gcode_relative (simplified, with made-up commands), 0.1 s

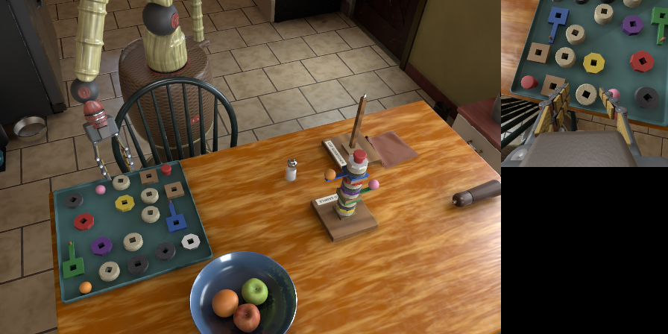R 360 -402 73, 42 -3 -91, -8 -100 -1, 65. Base. Camera 1381 -678 1130, -53 43 -73, 63 78 1

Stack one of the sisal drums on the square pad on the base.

G91 G1 X-0.1 Y-1.3 Z-5.2 A0.0 B0.0 C0.2 S65.0
